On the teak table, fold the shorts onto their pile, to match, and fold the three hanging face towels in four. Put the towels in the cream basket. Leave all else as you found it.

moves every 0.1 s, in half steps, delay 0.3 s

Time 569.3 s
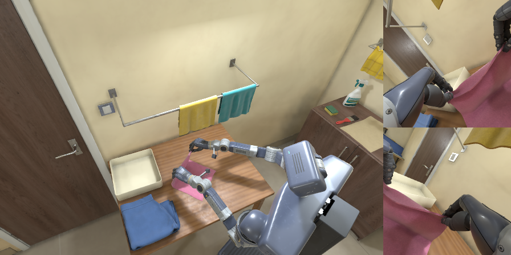C546 R498807492442581509424442529000t518544625i521555627m504550627r487547621l472549609e624781463 L475808447455581538565558451001t516462624i522447626m504446626r488453622l472451609e558806354

R549526475 L547528476
R549526475 L550528476
R547528476 L550528476
R546530478 L546530478
R543530478 L545532479
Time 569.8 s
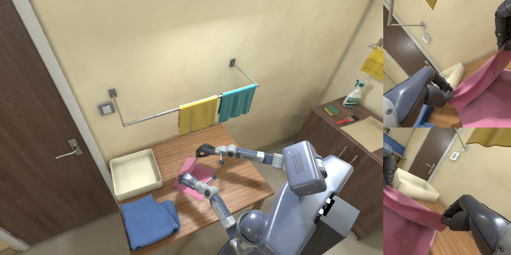C546 R510815487442581510424442529000t518544625i521555627m504550627r487547621l472549609e634789457 L486817442455581538564559451001t516462624i522447626m504446626r488453622l472451609e560809342

R540530478 L542530479
R538530481 L539528479
R532526484 L532526484
R527520487 L528522488
R518514490 L518516490
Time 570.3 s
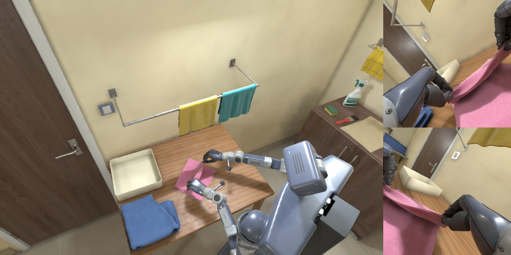C546 R522823481442581510424442529000t517544625i521555627m504550627r487547621l472549609e646793450 L498825436455581538564559451001t516462624i522447626m504446626r488453622l472451609e558810329

R511508494 L511510494
L506504497
hold
hold
hold
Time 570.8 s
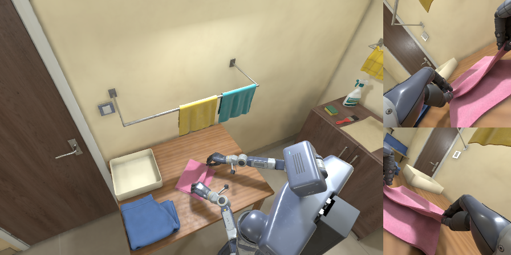C546 R528828479442581509424442529000t517544625i521555627m504550627r487547621l472549609e652792450 L504830434455581538565559451001t516462624i522447626m504446626r488453622l472451609e556809323

hold
R501498499
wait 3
R504500496 L503502494
R507506493 L507504493
R512512487 L511510488
R518516484 L514514485
R521520481 L516516483
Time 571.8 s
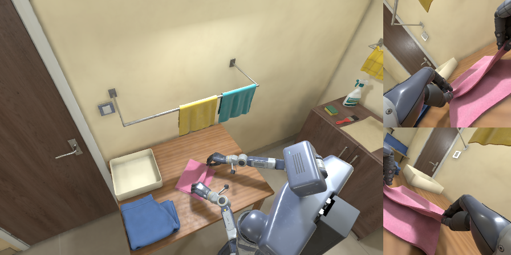C546 R528828479442581509424442529000t517544625i521555627m504550627r487547621l472549609e653791450 L504830434455581538565558451001t516462624i522447626m504446626r488453622l472451609e556809323

R521522481 L518518481
R519520482 L516518483
R519518482 L515516484e485496486
R514514485 L512512487
R508508491 L508506491
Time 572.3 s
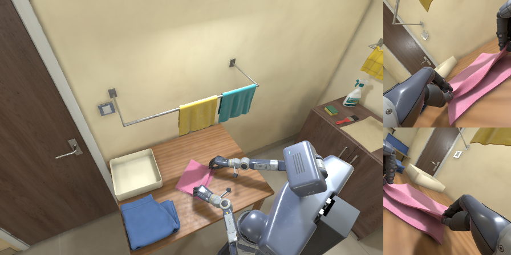C546 R532833475442581509424442529000t517544625i521555627m504550627r487547621l472549609e656791449 L508834430455581538565559451001t516462624i522447626m504446626r488453622l472451609e554808319

R504504496500500497500
L501500499
R500498497500500500500
hold
hold
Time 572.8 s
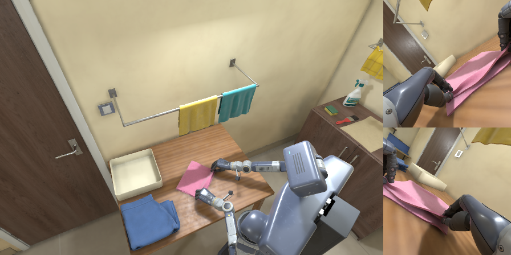C546 R535837472442581509424442529000t517544625i521555627m504550627r487547621l472549609e659790447 L510837428455581538565559451001t516462624i522447626m504446626r488453622l472451609e552808316

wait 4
L501500499
hold
hold
R503498497 L504498498
L507498496
R503498497 L508498494
L508498494
L507498496
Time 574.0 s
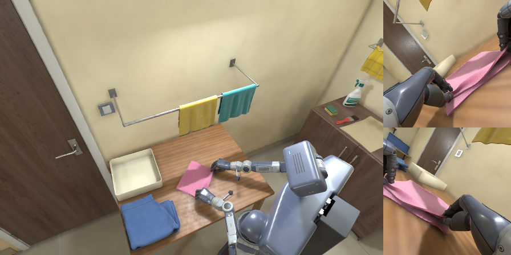C546 R535837472442581509424442530000t517544625i521555627m504550627r487547621l472549609e659791447 L510837428455581538565558451001t516462624i522447626m504446626r488453622l472451609e552808316

hold
hold
hold
R504496496t502533482i498477490m501490494r500502501l500502500 L503498497t504466483i497522490m500509495r500498500l500498500
R508494494t500513493i499494497m500502498r500509501l498509501 L507496496t501485493i499504498m500499498r499489501l499491501
R508494494t498488499i500509499m500516499r500519501l499520501 L508494494t500507499i499489500m500488499r499479501l499481501
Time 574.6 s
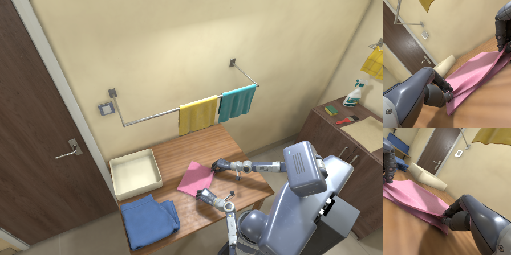C546 R536837472442581509424442530000t517544625i521555627m504550627r487547621l472549609e659791447 L512836427455581538565559451001t516462624i522447626m504446626r488453622l472451609e551808315

R508494494t498479500i500514499m500519499r500520500l501520500 L508494494t499515500i499484500m500485500r500476501l500479500
R508494494t498476501i500517499m501518500l502514499 L507494496t499518501i499482498m500485500r501486499l501487499
R508494494t499487500i500509499m500509499r500507499l501507499 L507494496t500511501i500490499m500493500l501493499
R507494496i500502499m500502500 L508494494i500497499r500500499
R507494496t500501500 L508494494m500501500
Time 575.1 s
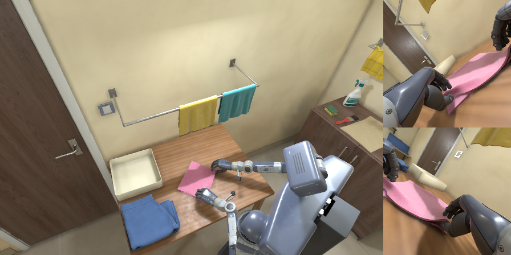C546 R538835471442581509424442529022t516530624i521566626m504567625r487567622l472569610e661791445 L514835426455581538565559451022t515471624i521435626m504433625r487430623l471431610e551807315

Lt500499500
L501498499
hold
hold
R503496497500502500500t500496500i500504500m500504500r500505500l500505500 L503496497501496499500t500505500i500496500m500495500r500496500l500495500
